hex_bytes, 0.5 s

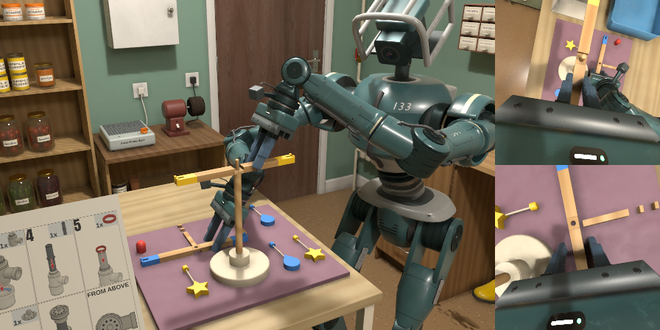R -97 610 1028, -46 87 -21, -42 0 91, 42. L 12 364 951, -44 87 -22, -44 0 90, 19. Base. Camera 639, -1 36 93, 100 1 0

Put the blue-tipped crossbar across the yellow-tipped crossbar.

805803806800800800FFF8008008008008008009C6800800800
